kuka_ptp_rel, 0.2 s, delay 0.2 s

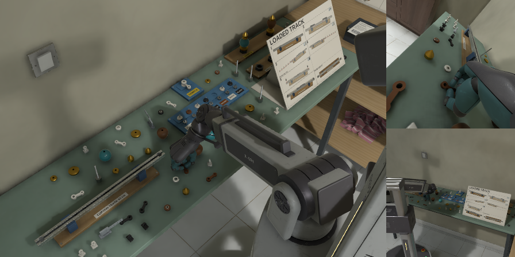R joints 40 66 45 39 -73 -106, 473 -207 -1, -1 0 -100, 61 79 0, 0, tips 17 37 104, 19 56 103, 6 36 87, -8 31 78, -19 33 70. Torso joints 693. Base. Camera 94 598 1203, 26 -62 -74, -92 -39 0

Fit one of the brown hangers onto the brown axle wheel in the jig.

PTP_REL {A1 -0.06, A2 0.37, A3 -1.7, A4 -0.06, A5 -0.26, A6 0.29}
SET_thumb({thumb_x 0.9, thumb_y -1.1, thumb_z -1.6})
SET_index({index_x 1.2, index_y -0.2, index_z -0.9})
SET_middle({middle_x 0.1, middle_y -2.0, middle_z -3.0})
SET_ring({ring_x 0.0, ring_y -0.9, ring_z -2.7})
SET_little({little_x 0.7, little_y -1.2, little_z -2.3})
